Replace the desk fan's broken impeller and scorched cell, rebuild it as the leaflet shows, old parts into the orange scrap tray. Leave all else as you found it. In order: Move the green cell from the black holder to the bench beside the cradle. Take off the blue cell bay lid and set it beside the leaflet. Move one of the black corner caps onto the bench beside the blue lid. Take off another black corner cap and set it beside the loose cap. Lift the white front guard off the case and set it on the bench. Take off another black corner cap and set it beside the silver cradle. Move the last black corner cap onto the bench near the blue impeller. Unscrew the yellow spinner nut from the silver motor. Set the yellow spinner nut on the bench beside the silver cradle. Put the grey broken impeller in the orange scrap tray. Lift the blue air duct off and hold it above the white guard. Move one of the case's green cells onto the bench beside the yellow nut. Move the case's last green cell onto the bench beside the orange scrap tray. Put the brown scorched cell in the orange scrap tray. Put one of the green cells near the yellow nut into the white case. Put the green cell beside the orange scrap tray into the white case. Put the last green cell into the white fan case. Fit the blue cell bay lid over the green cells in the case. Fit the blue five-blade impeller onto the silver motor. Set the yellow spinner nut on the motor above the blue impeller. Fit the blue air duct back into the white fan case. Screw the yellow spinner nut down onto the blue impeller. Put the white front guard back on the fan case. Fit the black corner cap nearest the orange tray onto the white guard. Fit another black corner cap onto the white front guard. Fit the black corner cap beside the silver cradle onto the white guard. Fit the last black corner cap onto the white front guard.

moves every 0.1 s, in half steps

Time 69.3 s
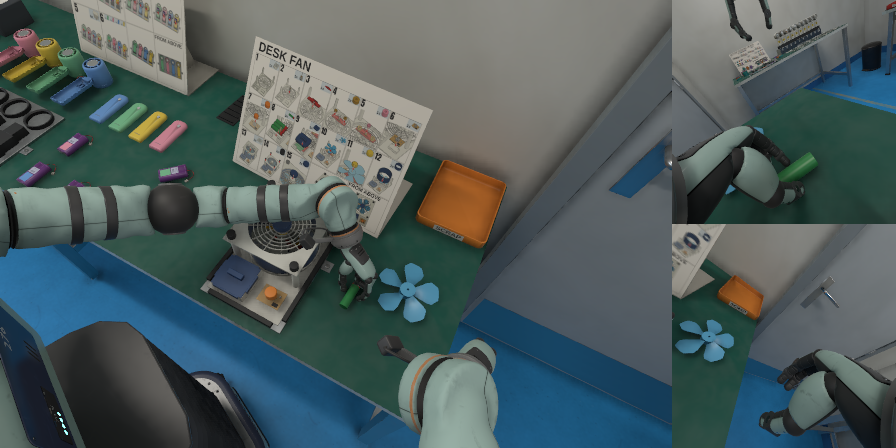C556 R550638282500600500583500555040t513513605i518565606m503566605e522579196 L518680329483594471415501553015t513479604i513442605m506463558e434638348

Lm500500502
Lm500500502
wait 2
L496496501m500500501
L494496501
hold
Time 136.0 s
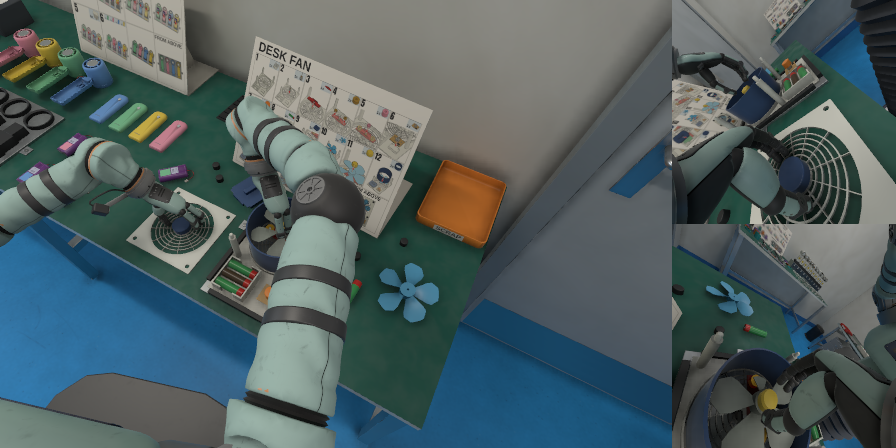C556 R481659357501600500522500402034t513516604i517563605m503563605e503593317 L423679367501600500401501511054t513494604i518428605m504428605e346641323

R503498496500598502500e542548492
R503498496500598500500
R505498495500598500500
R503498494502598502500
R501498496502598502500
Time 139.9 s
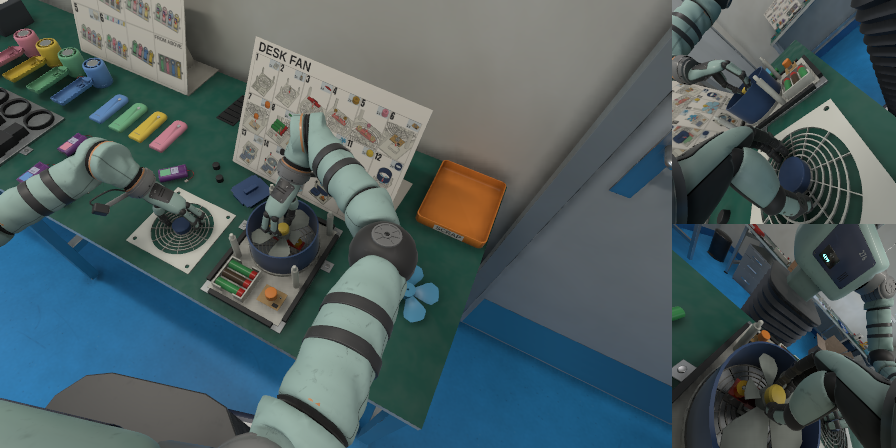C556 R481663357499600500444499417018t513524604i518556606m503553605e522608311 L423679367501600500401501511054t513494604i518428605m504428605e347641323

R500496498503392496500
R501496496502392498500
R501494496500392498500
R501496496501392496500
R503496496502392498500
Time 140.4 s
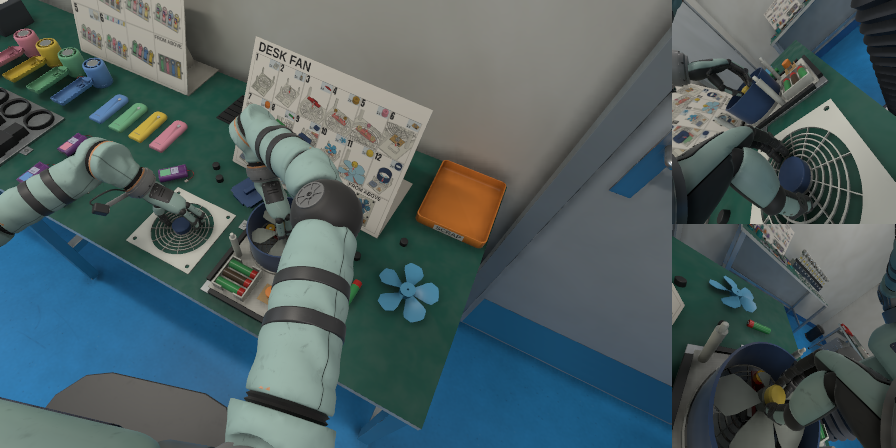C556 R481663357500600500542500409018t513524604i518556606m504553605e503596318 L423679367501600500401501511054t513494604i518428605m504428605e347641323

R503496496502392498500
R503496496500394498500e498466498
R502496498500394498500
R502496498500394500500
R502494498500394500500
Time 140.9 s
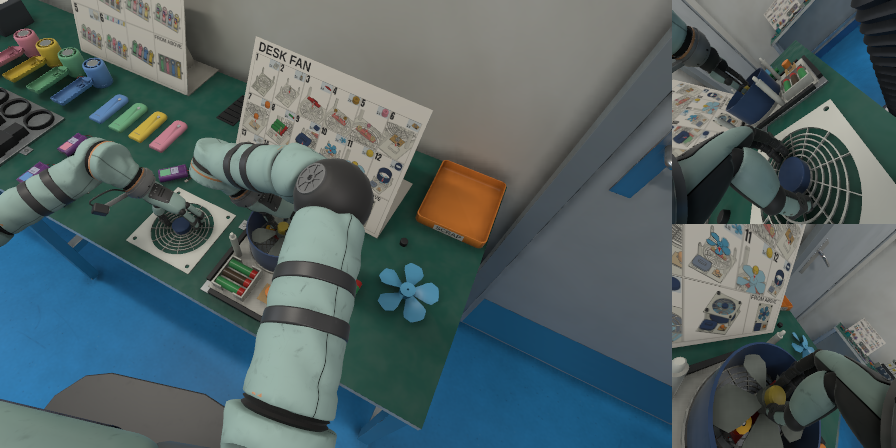C556 R481663357500600500599500489018t512524604i518555605m504553605e505585316 L423679367501600500401501511054t513494604i518428605m504428605e347641323

R502494498500394500500e545472484
R500496498500396500500
R500496498500396502500
R500496498500396502500
R500496498500396500500
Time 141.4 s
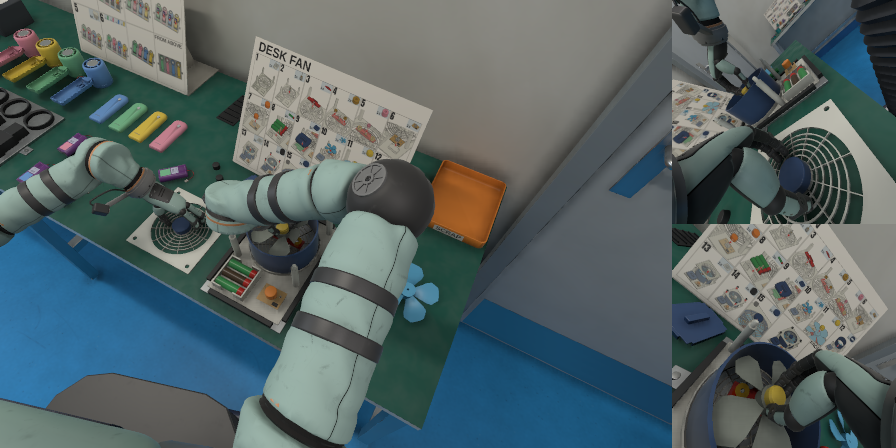C556 R481663357501600500562500578018t513523604i518555605m504553605e519578310 L423679367501600500401501511054t513494604i518428605m504428605e347641323

R502496498500394500500
R502496498500394502500
R502496498500394502500
R500496498498396502500
R501496496498404502500t500511498i500492498m500497499
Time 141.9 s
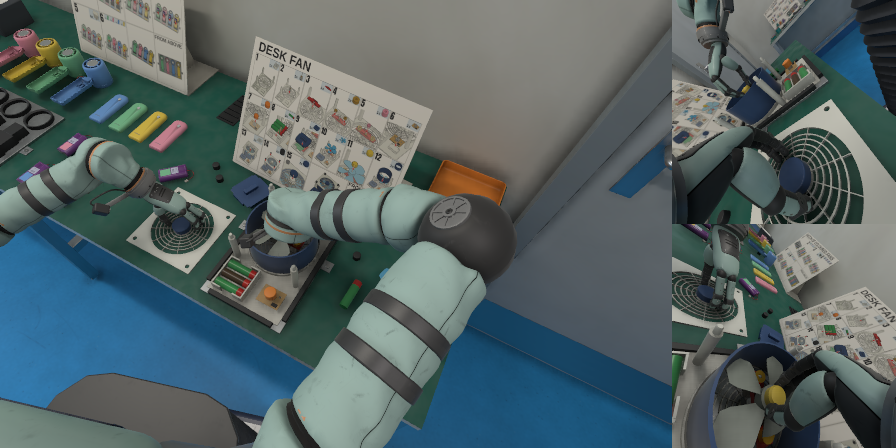C556 R481663357502600499466501594018t513524604i518555605m504553605e536577298 L423679367501600500401501511054t513494604i518428605m504428605e346641323

R502496500502440502500t500504499i500497499m500499499
R502496500t500499500i499500500m500500499
R502496500500498502500t500499500i500501500m500501500
R500496500t500498500i500502500m500502500
Rt500498500i500502500m500503501
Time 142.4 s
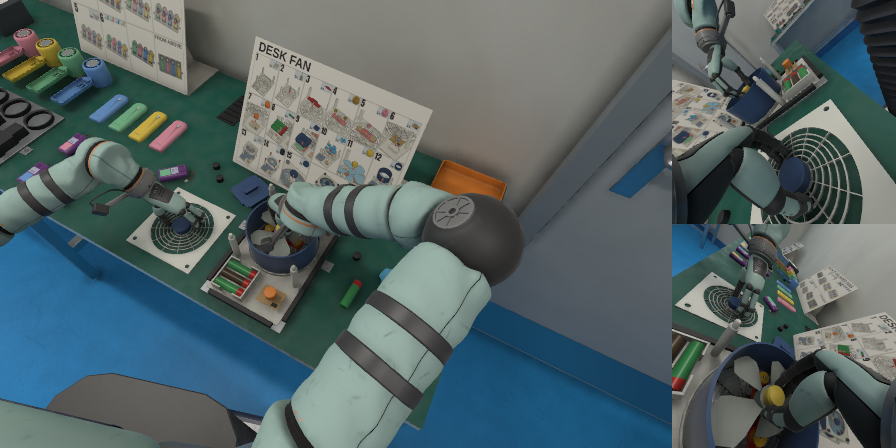C556 R481663357500600501450500587023t513521604i518557606m503555605e537574297 L423679367501600500401501511054t513494604i518428605m504428605e346641323

Rt500495499i500505499m500507500
Rt500495500i500504500
Rt500497500i500503500
hold
R501498496500508500500
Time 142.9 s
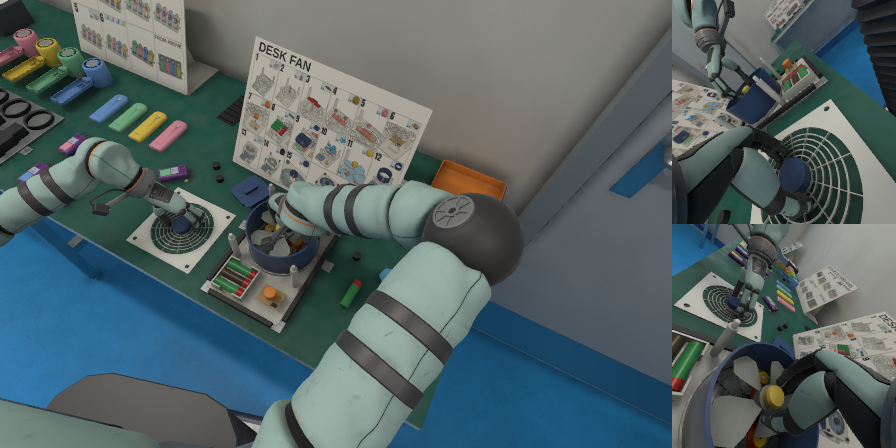C556 R481663357500600500451500587033t513516604i518562606m503561605e537574297 L423679367501600500401501511054t513494604i518428605m504428605e347641323

R501498496498546500500
R500498498500586500500e489526519
R498496498502604500500
R496496497502606500500
R496496499500606498500
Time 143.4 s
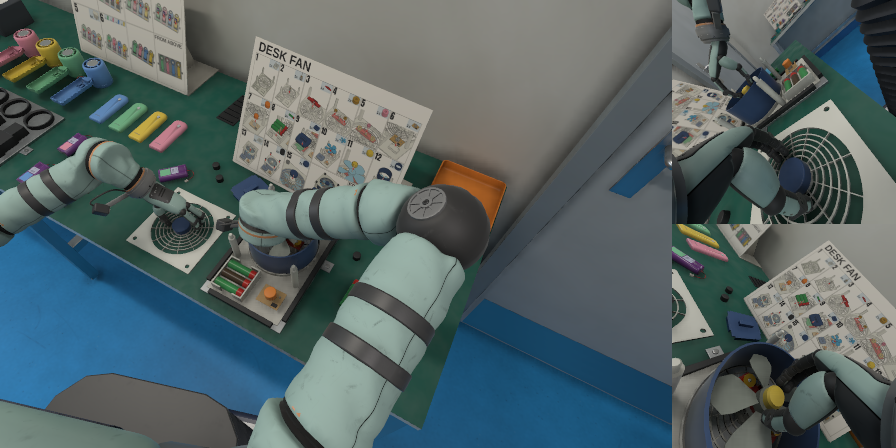C556 R481663357499600500532501595033t513516604i518562606m503561605e532578303 L423679367501600500401500511054t513494604i518428605m504428605e347641323

R498496500500608498500
R498498498500608498500
R501498496500608498500
R501496496500608498500
R498496498500608498500
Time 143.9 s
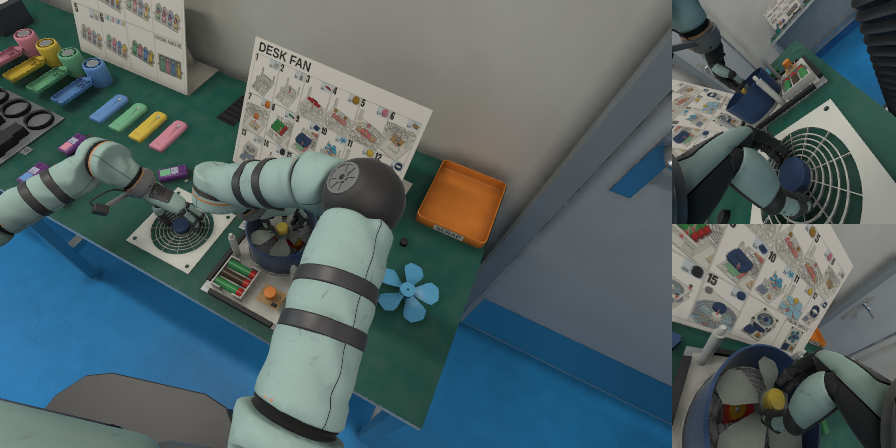C556 R481663357499600500598500522033t513516604i518562606m503561605e513581313 L423679367501600500401501511054t513494604i518428605m504428605e347641323

R498498498500606498500
R501498496500606500500
R501498496500606500500
R500498498500604500500
R502498498500604500500
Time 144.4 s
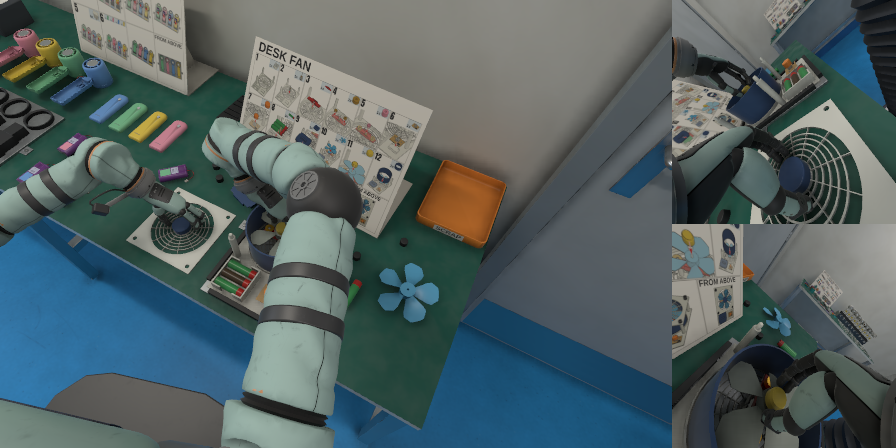C556 R481663357500600500577500436033t513516604i518562606m503561605e502590317 L423679367501600500401501511054t513494604i518428605m504428605e347641323

R503498496500606500500
R501498496500604500500
R501498496500604500500e529550494
R503498496502604500500
R505498497502606502500
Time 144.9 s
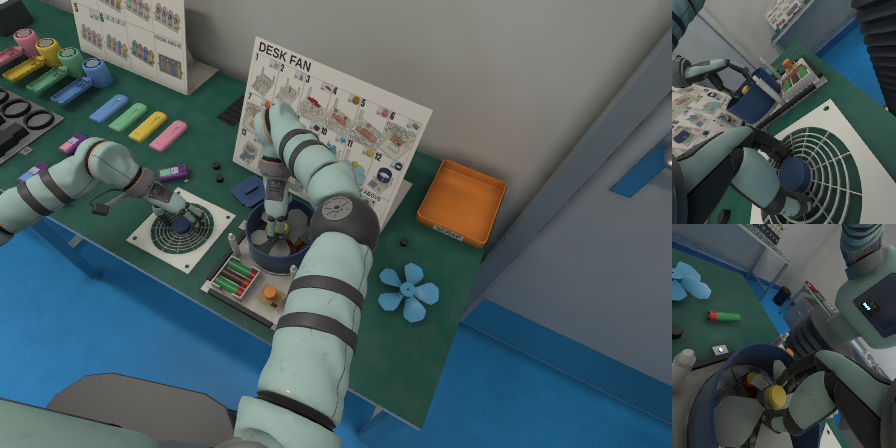C556 R481663357501600500486500401033t513516604i518562606m503561605e509602316 L423679367501600500401501511054t513494604i518428605m504428605e346641323

R505498497502606502500
R503498496502606500500
R501496496502606500500
R501496496502606502500
R501496496502606502500e568566435
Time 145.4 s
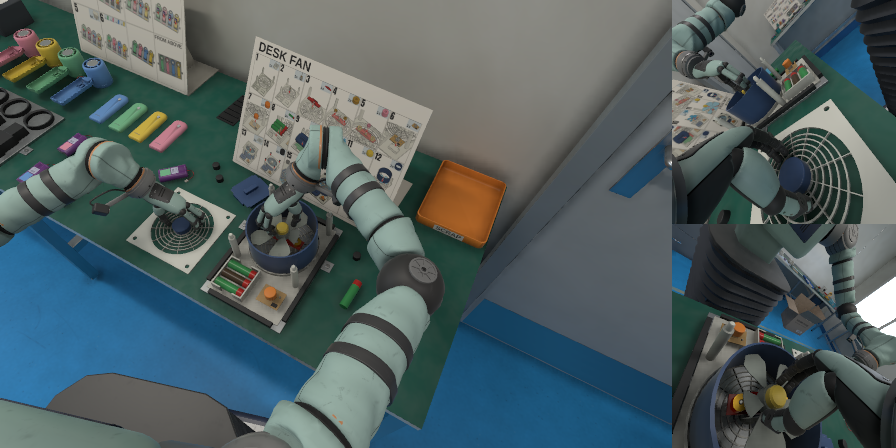C556 R481663357501600499408501460033t513516604i518562606m503561605e532617303 L423679367501600500401501511054t513494604i518428605m504428605e346641323

R500496498504606503500
R500496498504606501500
R500496498504598501500
R498494500504560503500
R498494500504520503500
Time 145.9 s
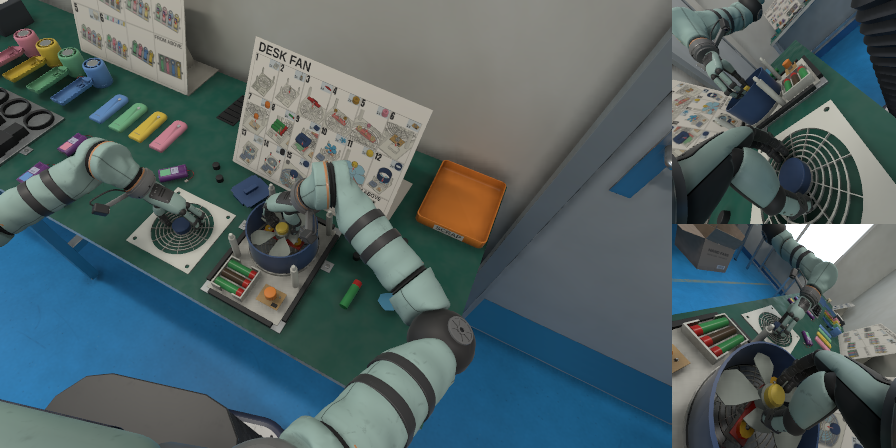C556 R481663357500600500410501544033t513516604i518562606m503561605e543628289 L423679367501600500401501511054t513494604i518428605m504428605e347641323

hold
Rt500502500i500497500m500498500
Rt500505500i500494500m500495500
R499496496500500500500
Rt500504500m500495500
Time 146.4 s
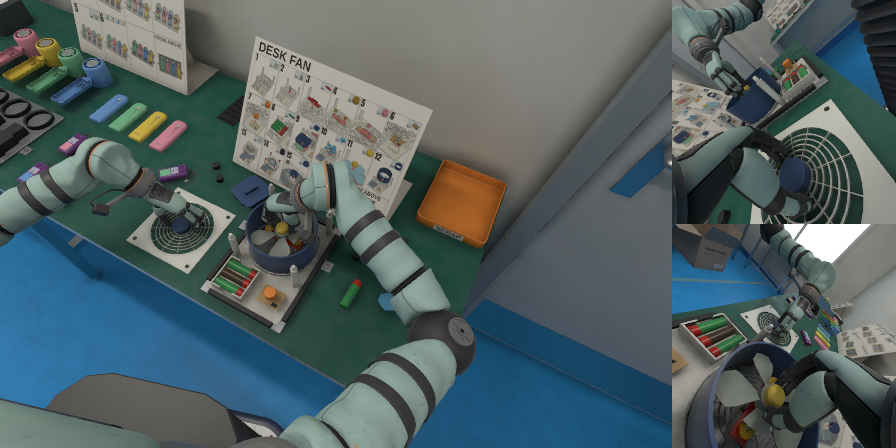C556 R481663357500600500411500545026t513520604i518558606m503558605e543628288 L423679367501600500401501511054t513494604i518428605m504428605e347641323

Rt500503500i500500499m500495500
Rt500503500
Rt500503500m500501500
Rt500501500i500498500m500499500
Rt500506499i500494499m500497499
Rt501512497i500490498m500494498
Rt501509497i500492498
Rt501510497i499492498
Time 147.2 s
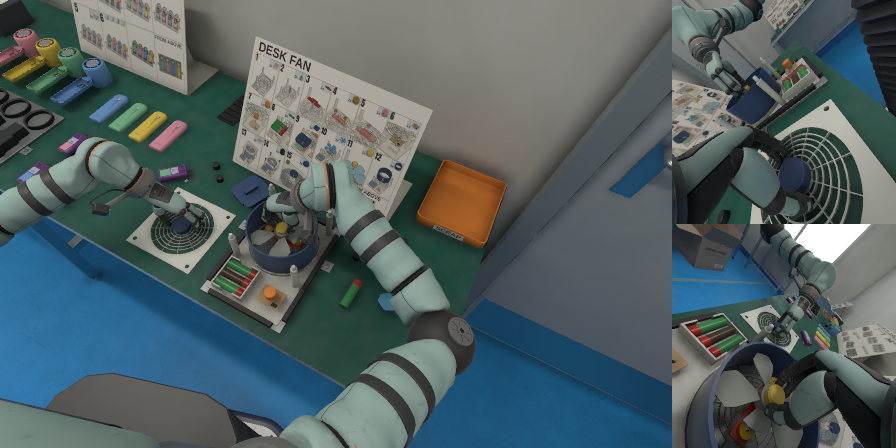C556 R481663357500600500411500545019t513524604i518557605m503554605e543628288 L423679367501600500401501511054t513494604i518428605m504428605e347641323

hold
hold
R500498498500454500500
R500498498500410500500
R500498498500396500500i500492498m501495498
R500496498500394500500t500511497i500491498
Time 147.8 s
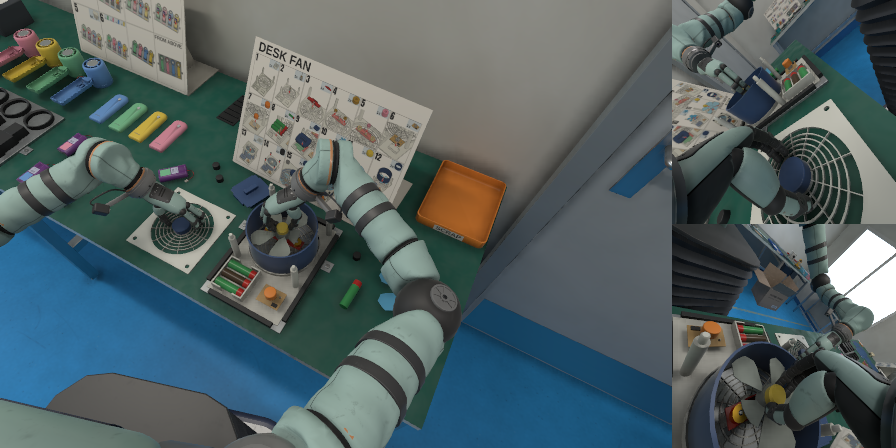C556 R481663357500600500401500483019t514524604i517557605m503554605e538622297 L423679367501600500401500511054t513494604i518428605m504428605e347641323

R500496498500392500500t500513496i500490497m501494498
R499496496500392498500t500514496i500489497
R499496496502394498500
R501496496502394500500
R501496496500392498500
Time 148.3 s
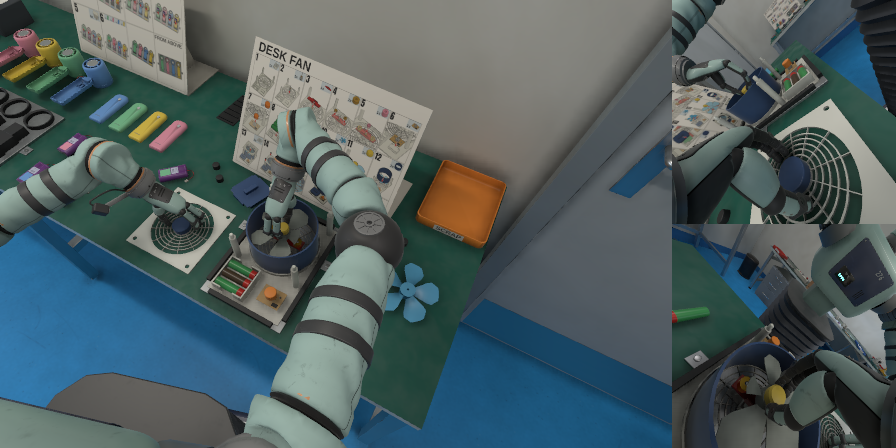C556 R481663357499600500463500407018t512524604i518556605m504553605e517606313 L423679367501600500401501511054t513494604i518428605m504428605e346641323

R501496496500392498500
R502496498502394498500
R503496496502394498500
R503496496500392500500t501513497i499492498
R503496496498392500500t502514495i499491497e486468500
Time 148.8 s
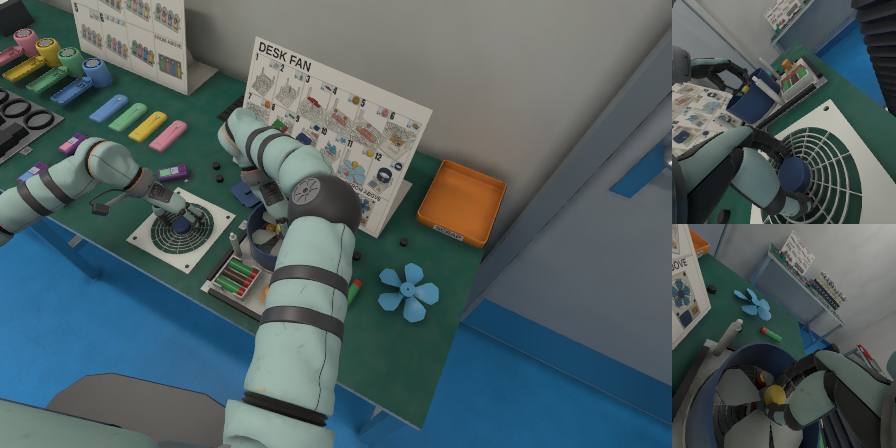C556 R481663357500600500559500420019t512524604i518556605m504553605e502594318 L423679367501600500401501511054t513494604i518428605m504428605e347641323

R503496496500394498500
R502496498500394500500
R502496498500394500500t501514496
R502496498500394500500
R502496500500396500500
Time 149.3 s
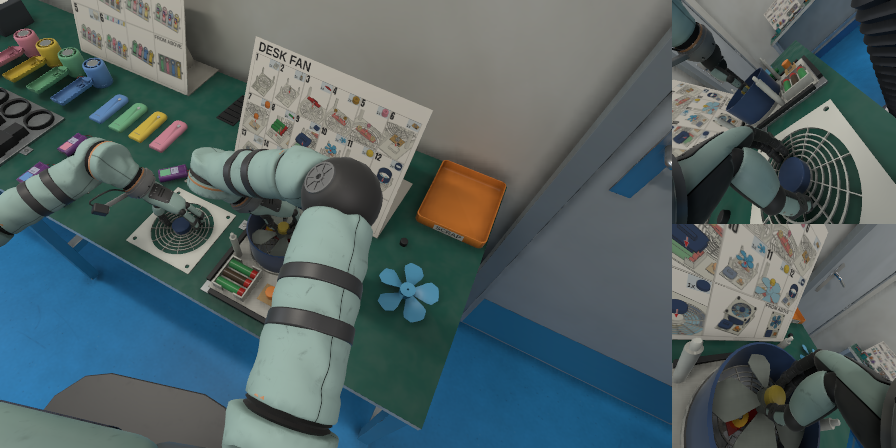C556 R481663357501600500600499499019t513523604i517556605m504553605e507583315 L423679367501600500401501511054t513494604i518428605m504428605e347641323

R500496500500396502500e553476479
R500496500500394502500
R500496500500394502500
R500496500500394502500
R498496498500394502500t502516495i500492498
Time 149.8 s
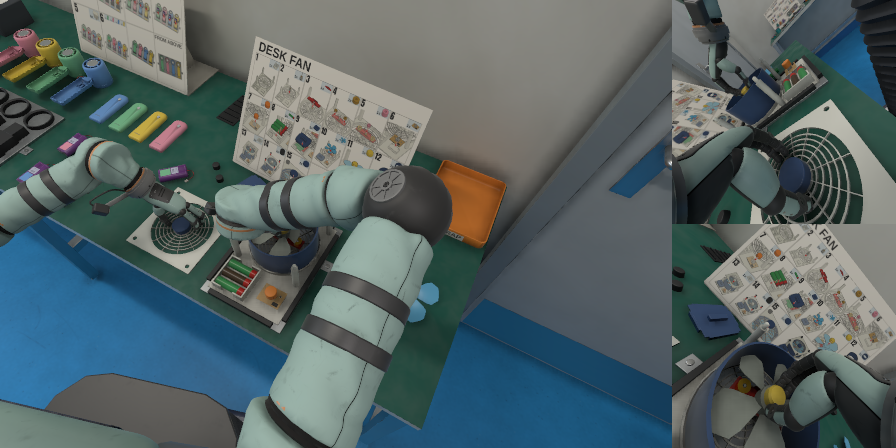C556 R481663357501600500545500589018t513523604i517555604m504552605e523577308 L423679367501600500401501511054t513494604i518428605m504428605e347641323

R500496498500394502500
R500496498500394502500
R501496496499394504500
R499496496497402504500t501511497i500493498m500497499
R498496500499440504500t500503500i500497500m500499500
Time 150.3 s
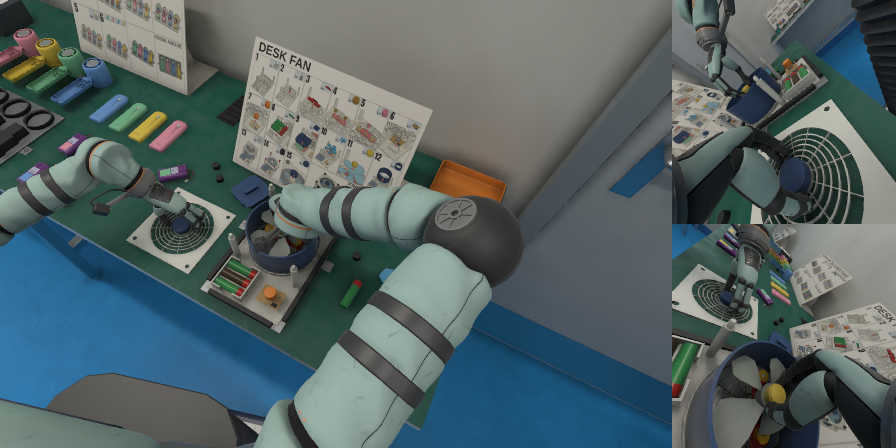C556 R481663357501600500454501589018t514524604i518556605m504553605e537576297 L423679367501600500401500511054t513494604i518428605m504428605e347641323

R498496500501480504500t499499500i500499500m501500500
Rt499499500i500501500m500501500
Rt499499500i500502500m500502500
R500496498t500498500i500503500m500503500
Rt500496500i500504500m500505500
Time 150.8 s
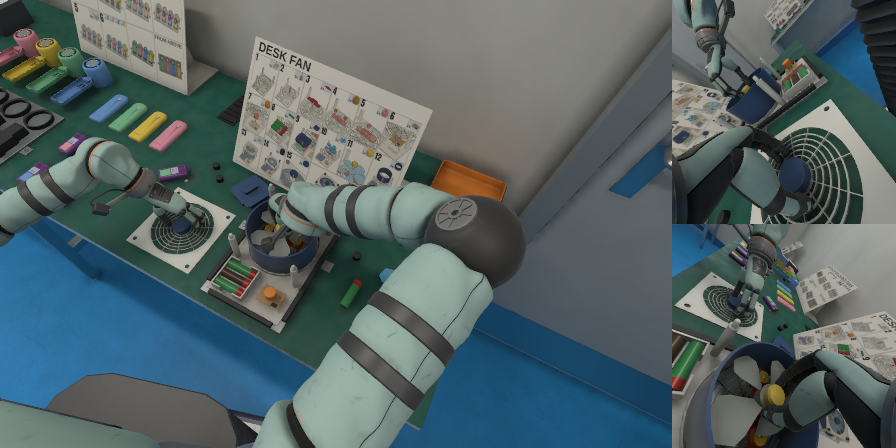C556 R481663357500600500450500587024t514521604i518559605m504555605e537575297 L423679367501600500401501511054t513494604i518428605m504428605e347641323

Ri500503500m500504500
Ri500501500m500505500
Rt499499500
R498498498500508500500
R499500496500544500500t499499500i500501500
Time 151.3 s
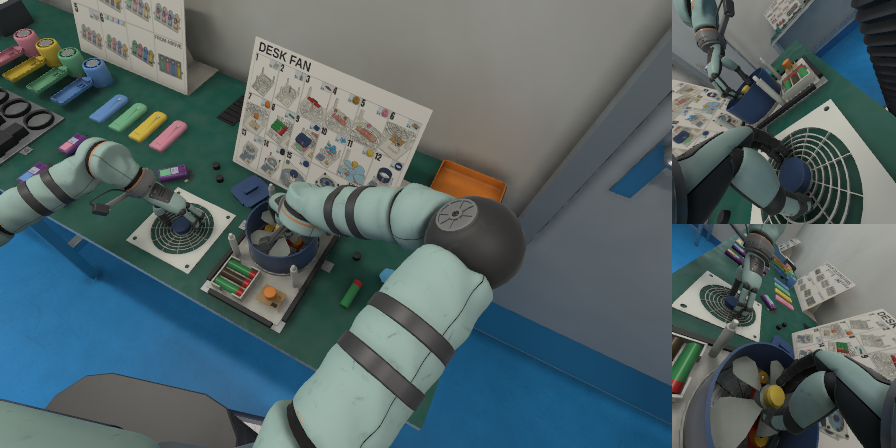C556 R481663357500600500457500590031t513518604i518561605m504561605e538575297 L423679367501600500401501511054t513494604i518428605m504428605e347641323

R501498496500584500500e487522518
R500496500502604500500
R498494500502608498500
R496496497500608498500
R498496500500608498500
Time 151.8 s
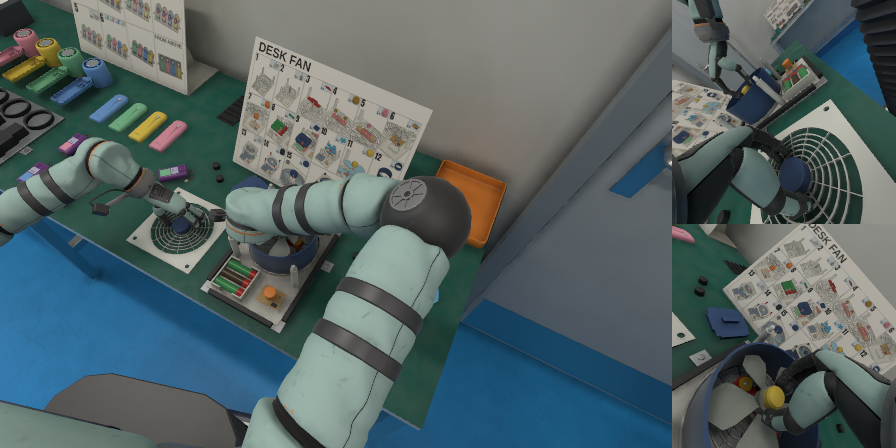C556 R481663357499600500550501586032t513517604i518562605m504561605e528578305 L423679367501600500401501511054t513494604i518428605m504428605e347640323

R498496498500608498500
R501498496500608498500
R501498496500608498500
R498496498500608498500
R498496498500606500500
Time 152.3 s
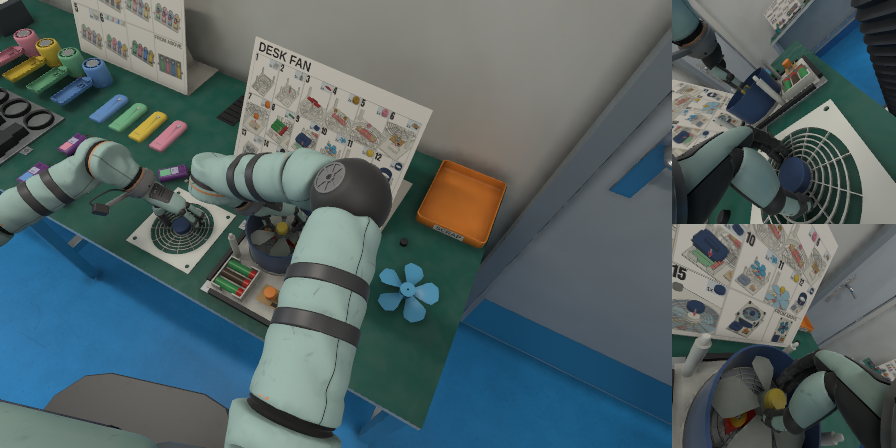C556 R481663357500600500600500502032t513517604i518562605m504561605e509583315 L423679367501600500401501511054t513494604i518428605m504428605e347640323

R501498496500606500500
R501498496500606500500
R500498498500606500500e476548511
R502496498500604500500
R502496498500604500500
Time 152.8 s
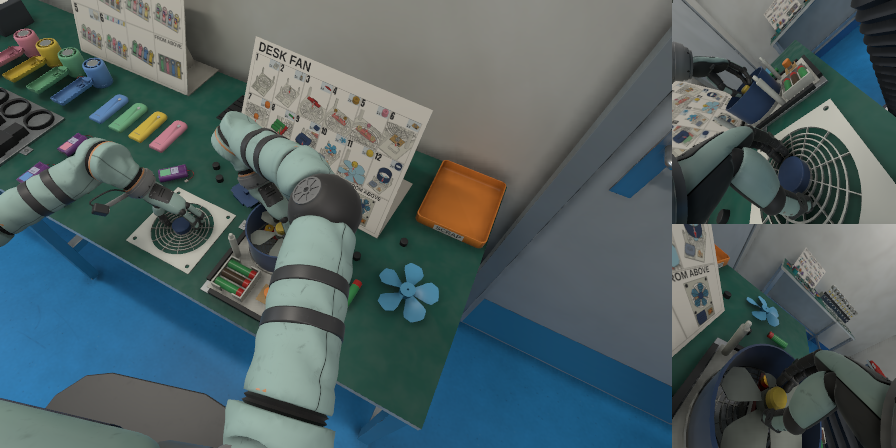C556 R481663357500600500554500416032t513517604i518562605m504561605e502593318 L423679367501600500401501511054t513494604i518428605m504428605e346641323

R501496496500604500500
R501500494500604500500
R503500496500604500500
R505498497502606500500
R505498497502606502500e581558467
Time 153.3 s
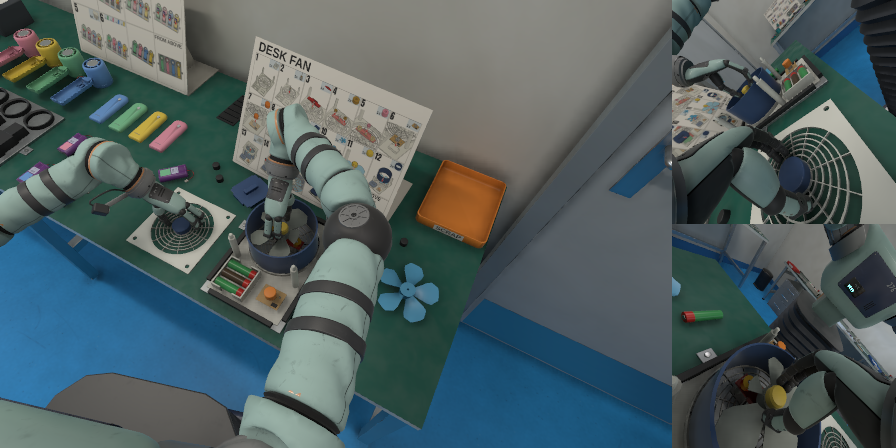C556 R481663357501600500457500410032t513517604i518562605m504561605e513604315 L423679367501600500401501511054t513494604i518428605m504428605e346641323

R503498496502604502500
R503498496502606500500
R501496496502606500500
R500496498504606503500
R500496498504606503500
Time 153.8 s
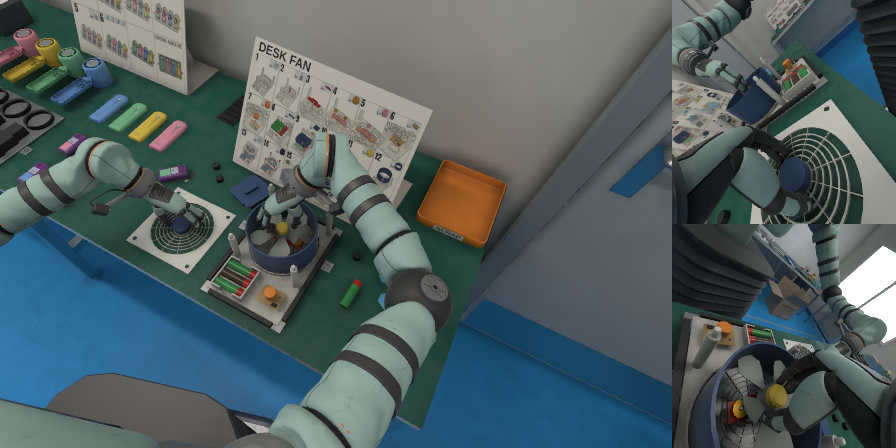C556 R481663357501600499401501489032t513517604i518562605m504561605e535621300 L423679367501600500401501511054t513494604i518428605m504428605e347641323

R500496498502606502500e544558436
R498496498504598503500
R498496498504560503500
R498496498502520500500
hold
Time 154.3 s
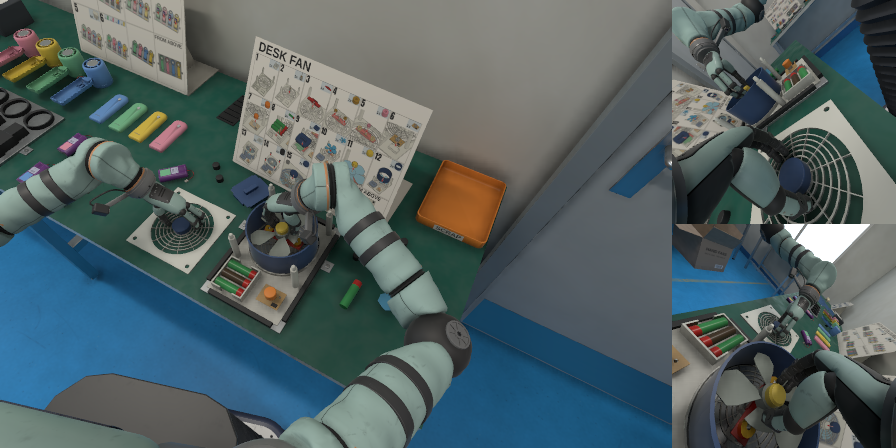C556 R481663357500600500411500545032t513517604i518562605m504561605e542630288 L423679367501600500401501511054t513494604i518428605m504428605e347641323

R498496500502500500500t500503500i500497500m500498500
Rt500505500i500495500m500495500
hold
Rt500504500i500495500m500495500
Rt500504500i500501500m499495500
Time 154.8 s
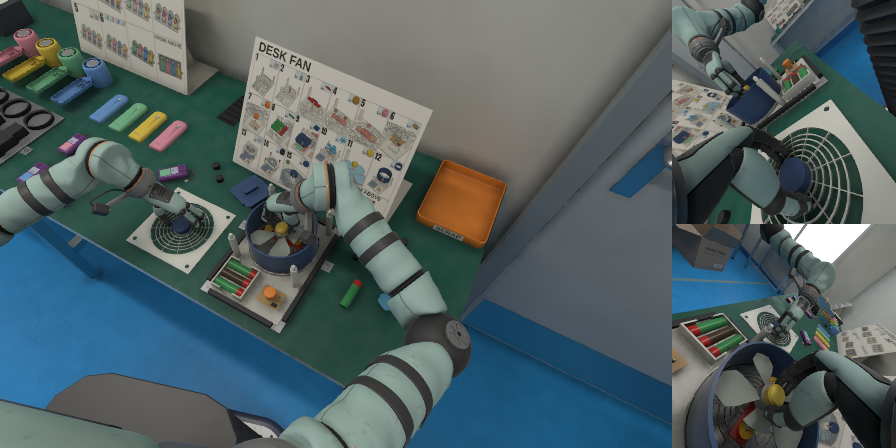C556 R481663357500600501411500545023t513522604i518558606m504556605e542630288 L423679367501600500401501511054t513494604i518428605m504428605e347641323

Ri500501500
Rt500501500i500497500m499500500
Rt501506498i499493499m500499499
hold
Rm501498499
Rt500507498i500493498m501498499
Rt500509498i500492498m501497499
Rt500510498m500497499
R500496498500492500500
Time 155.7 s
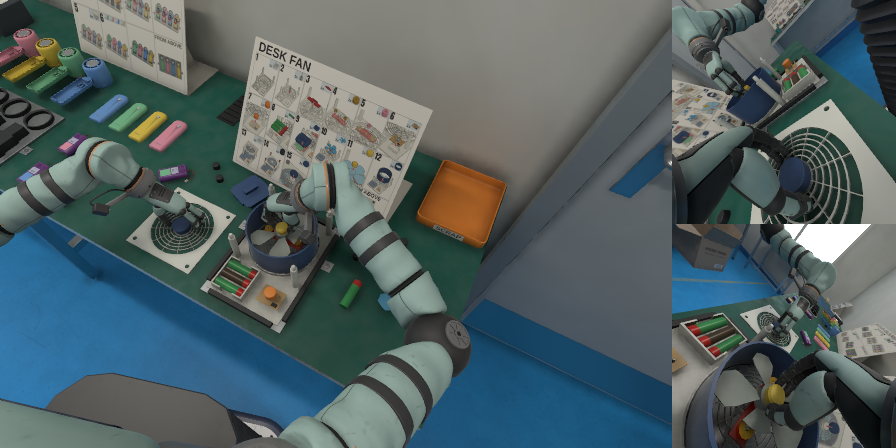C556 R481663357500600501410500545019t512524604i518557606m504554605e542630288 L423679367501600500401501511054t513494604i518428605m504428605e347641323

R500498498498454500500t501509498
R501498496498416498500
R498498498500398500500t501509497i499492498
R498498498500394500500t502511497i499490498m501496499
R501496496502394500500t502513496i500490497
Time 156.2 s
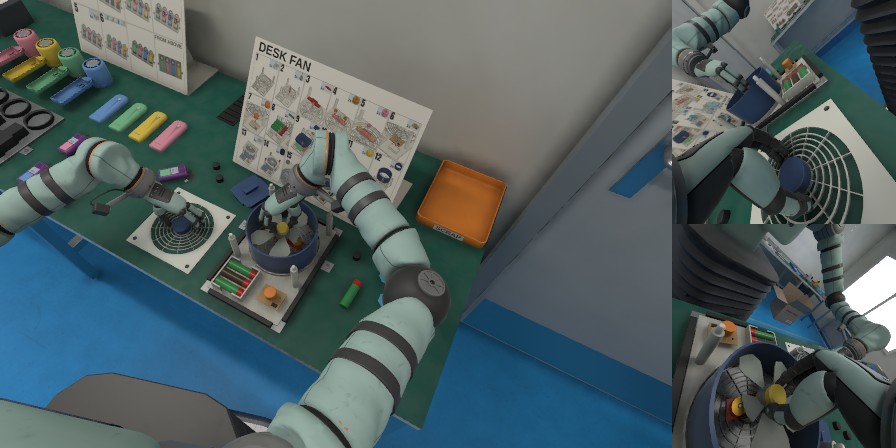C556 R481663357500600500404500473019t512524604i517557605m503554605e534620301 L423679367501600500401500511054t513494604i518428605m504428605e347641323

R501496496502392500500t501513496
R501496496500392498500i500490497m500496498
R501496496500394498500
R501496496502394498500t502512497i499492498
R501496496502394498500t502509498i500494499m500498500
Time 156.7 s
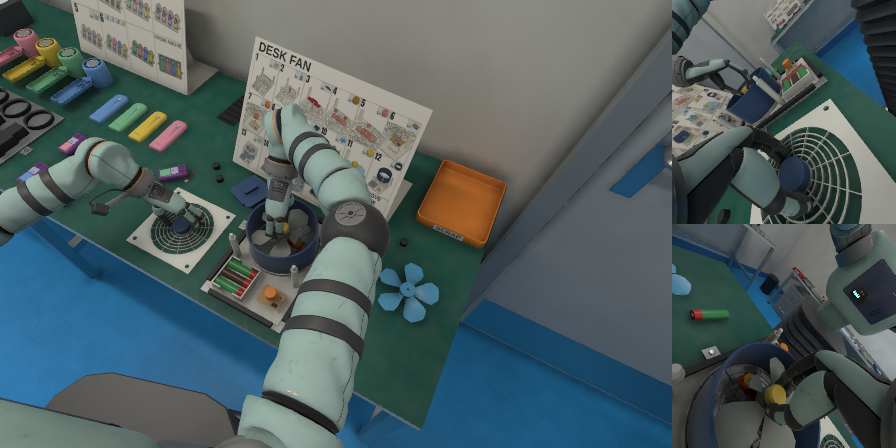C556 R481663357500600500482500402018t512524604i517556605m503554604e512604315 L423679367501600500401501511054t513494604i518428605m504428605e346641323

R503496496500392498500i500493498m500498499
R503496496500392500500
R503496496500394500500
R503496496500394498500t501510497e488468500
R503496496500394498500t501512497i499492498m501497499
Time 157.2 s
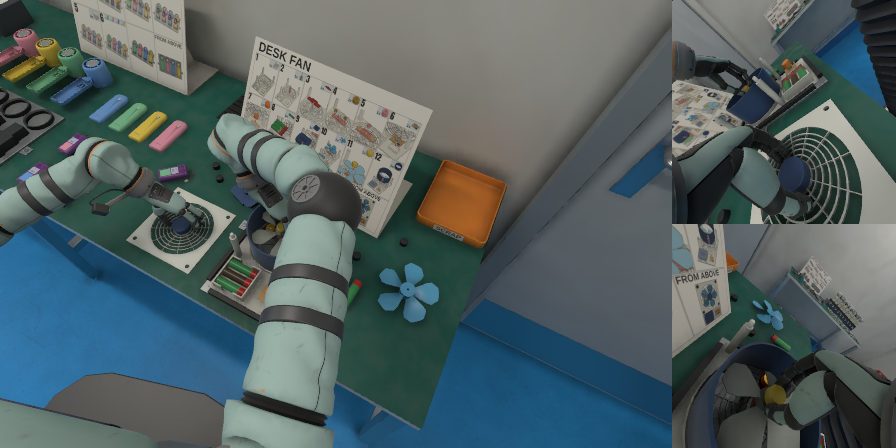C556 R481663357500600500575500434019t513524604i518556605m503554604e502592317 L423679367501600500401501511054t513494604i518428605m504428605e347641323

R502496498500394500500t501514496i499491498
R502496498500394500500i499490497m501496499
R502496498500394500500m500496499
R502496498500396500500
R502496498500396500500e553476479
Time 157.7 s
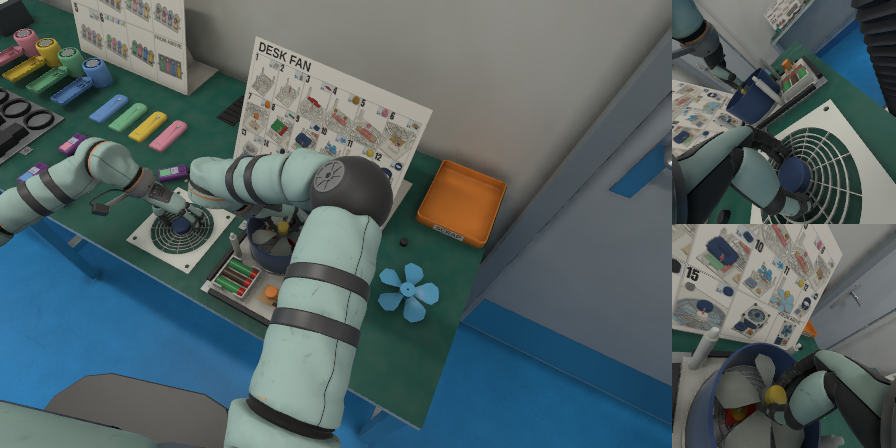C556 R481663357501600500596499529018t512524604i517556605m503554605e509582314 L423679367501600500401501511054t513494604i518428605m504428605e347641323

R502496500500396502500
R500496500500394502500
R500496500500394500500
R500496500500396502500
R500496498500396502500
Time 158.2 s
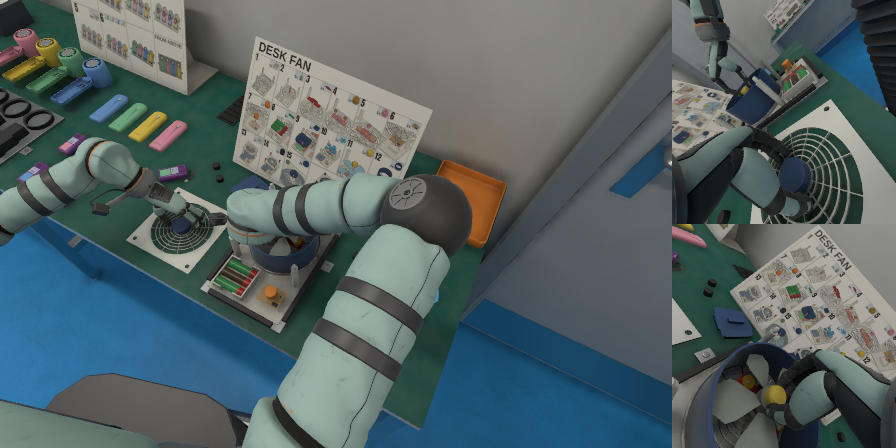C556 R481663357501600500526500597018t512524604i517556605m503554605e528578305 L423679367501600500401501511054t513494604i518428605m504428605e347641323

R502496498500396502500
R502498498498394502500
R500498498500402502500t501511497i500493498m500498499
R500496500501440504500t500503499i500497499m500499499
Rt500499500i500501500m500501500
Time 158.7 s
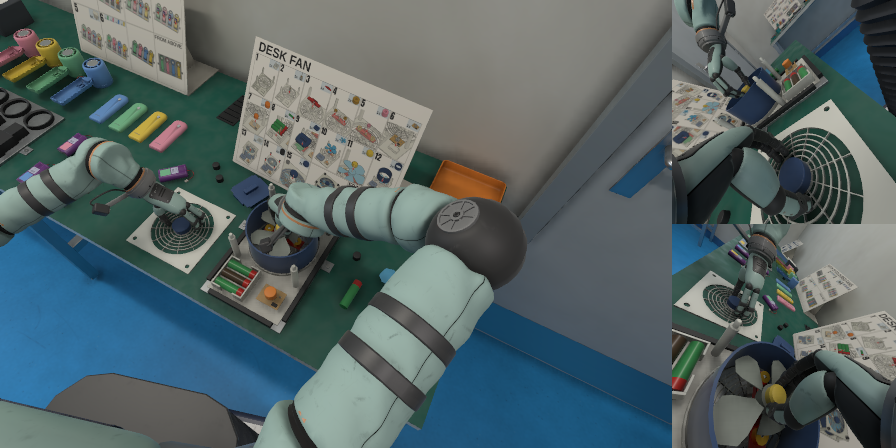C556 R481663357500600500450500587019t513524604i517557605m503554605e538576297 L423679367501600500401501511054t513494604i518428605m504428605e347641323

R500496500t499498500m500501500
Rt499498500i500502500m500502500
Rt499498500i500502500m500503500
R500498498500500500500t500495500i500505500m500506500
Ri500503500
hold
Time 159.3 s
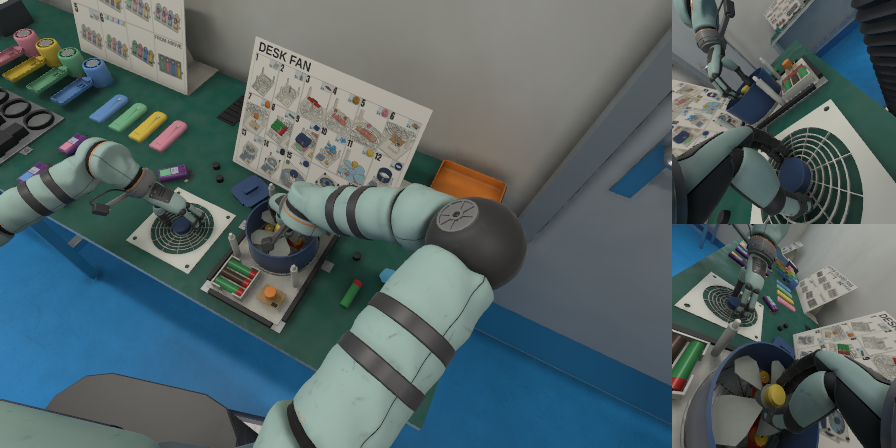C556 R481663357500600500450500587028t512519604i517561605m503559605e538575297 L423679367501600500401501511054t513494604i518428605m504428605e347641323

hold
R498498498500508500500
R499498496500546500500
R501496496500586500500e487522518
R500496500502604500500
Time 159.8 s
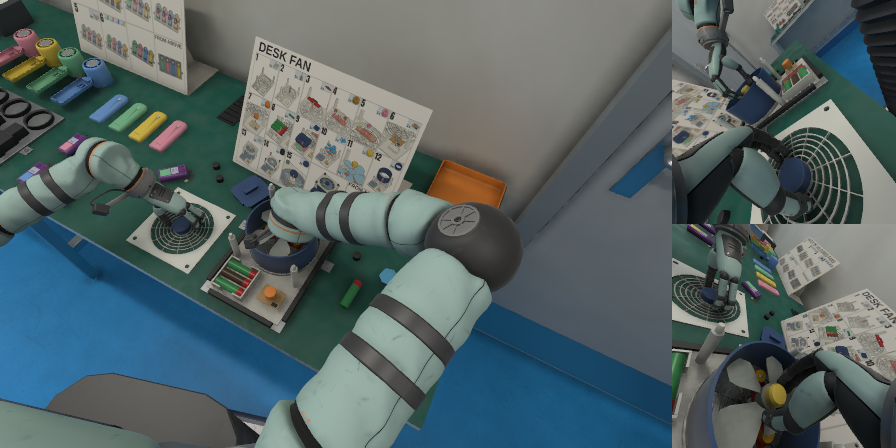C556 R481663357500600499482501598032t513517604i517562605m503561605e537578298 L423679367501600500401500511054t513494604i518428605m504428605e347641323

R498496500502606498500
R498498498500608498500
R498496498500608498500
R498496498500608498500
R500496498500608498500
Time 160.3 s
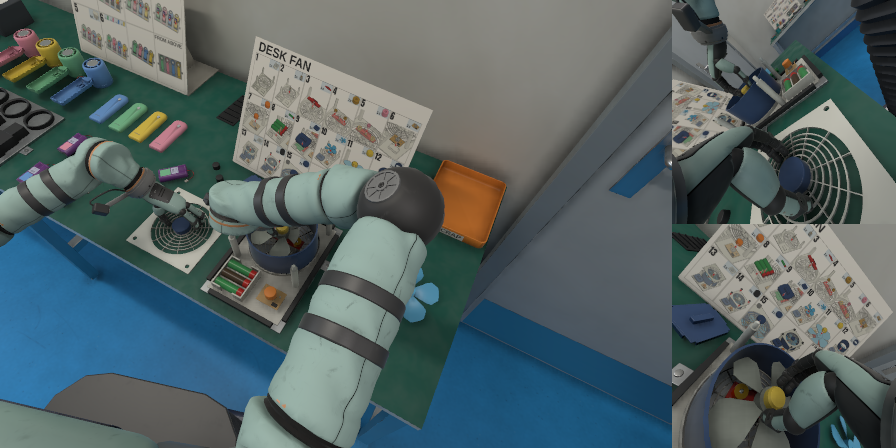C556 R481663357499600500574501567032t513517604i517562605m503561605e520580310 L423679367501600500401501511054t513494604i518428605m504428605e347640323

R500496498500608498500
R501498496500608498500
R499498496500608500500
R498496498500606500500
R500498498500606500500
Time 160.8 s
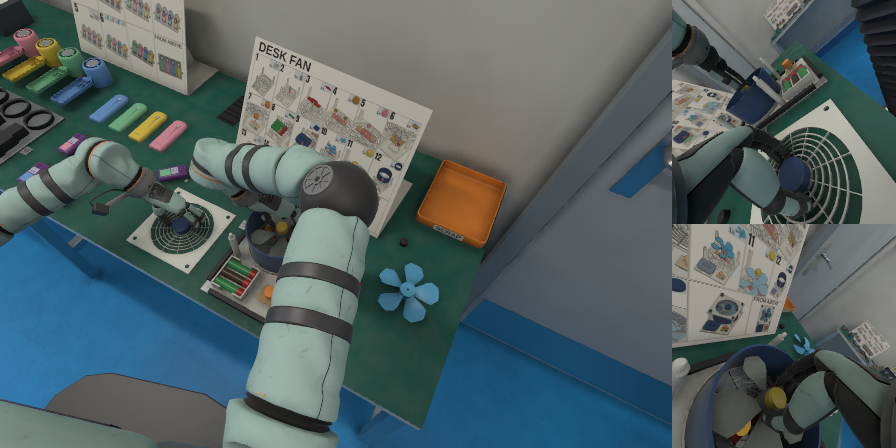C556 R481663357500600500596500472032t513517604i517562605m503561605e505586316 L423679367501600500401501511054t513494604i518428605m504428605e347640323

R503498496500606500500
R503498496500604500500e487548506
R501498496500604500500
R503498496500604500500
R503498496500604500500
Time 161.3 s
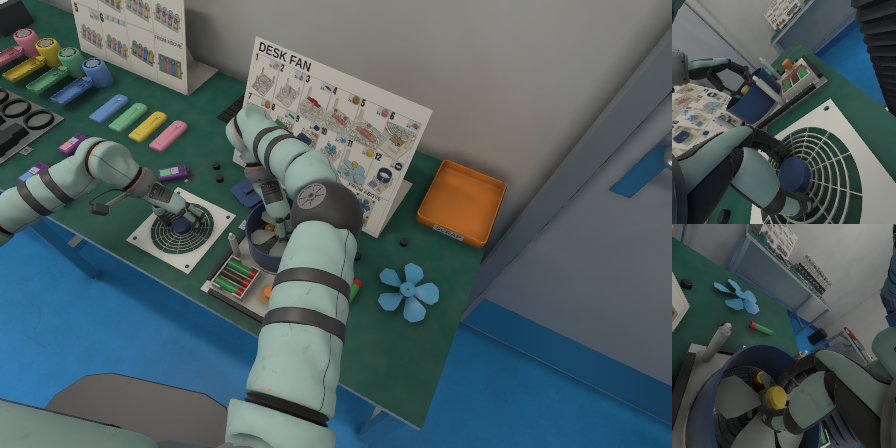C556 R481663357500600500526500403032t513517604i517562605m503561605e504598317 L423679367501600500401501511054t513494604i518428605m504428605e347640323

R503498496502604500500
R503498496502606500500
R503498496500606502500e577558469
R503498496502604502500
R503498496502604500500
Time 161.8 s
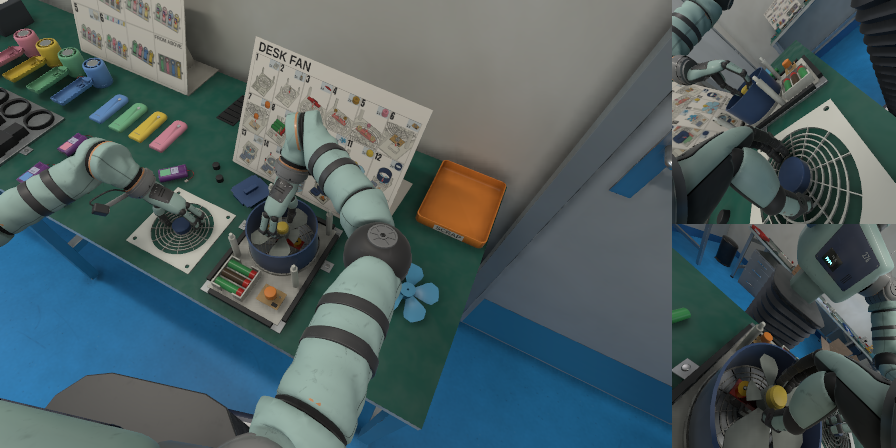C556 R481663357501600500432500427032t513517604i517562605m503561605e522612310 L423679367501600500401501511054t513494604i518428605m504428605e346641323

R501496496502606502500
R500496498502606502500
R500496498502606500500e552566433
R498496498504606501500
R498496498504600503500
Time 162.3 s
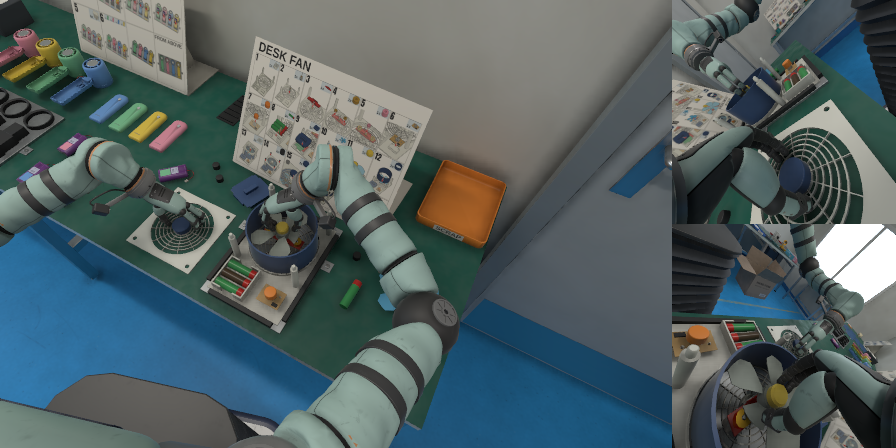C556 R481663357501600499402501519032t513517604i517562605m503561605e539628292 L423679367501600500401501511054t513494604i518428605m504428605e347641323

R498494498504562503500
hold
R498496500502502500500
Rt500503500i501498500m500498500
Rt500505500i501496500m500496500
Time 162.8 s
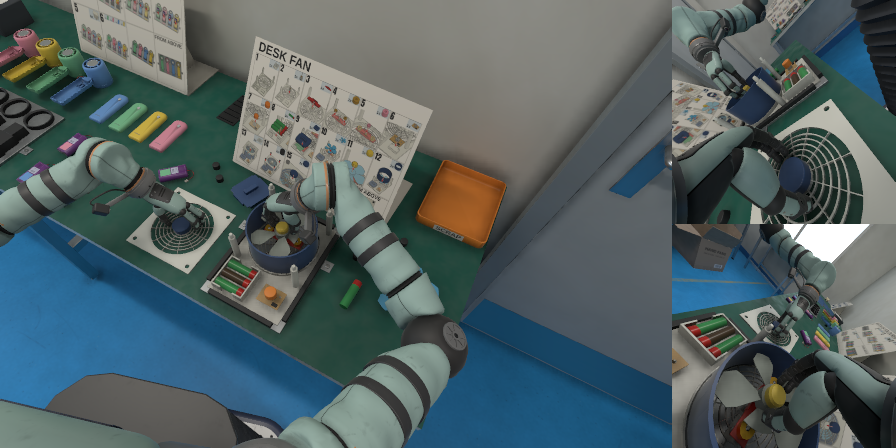C556 R481663357500600500411500546031t513517604i517561605m503561605e542631288 L423679367501600500401501511054t513494604i518428605m504428605e347641323

Ri500495500
Rt500504500i500496500m500496500
Rt500504500i499500500m500496500
Ri500501500m500496500
Rt500499500m500496500
Rt500504499i500495499m501500500
